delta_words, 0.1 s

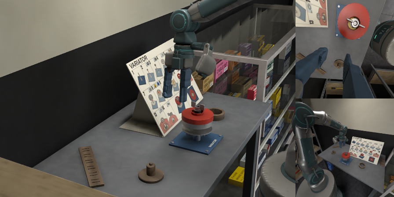R 105 521 1281, -4 98 -18, 79 -8 -61, 48. Base. Camera 719, 0 38 93, 100 1 0

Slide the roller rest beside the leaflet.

R left 43 down 13 near 42 ccw 9 tipright 1 B500500500
